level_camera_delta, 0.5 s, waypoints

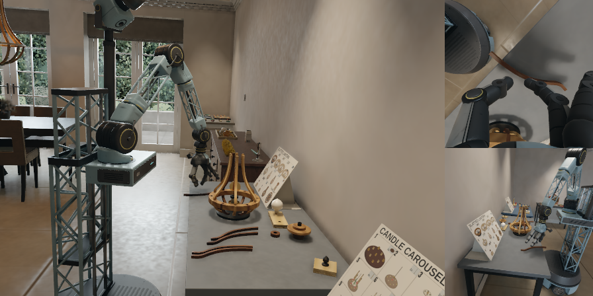R -100 594 1936, 0 100 1, 67 -1 74, 21, tips 0 -24 176, 30 124 158, 0 21 178, -30 124 157. Base. Camera 674, 1 20 98, 100 -5 0

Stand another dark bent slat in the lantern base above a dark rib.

R475497493500584500501t500501500i500501499m500500500r500501499 B500500500
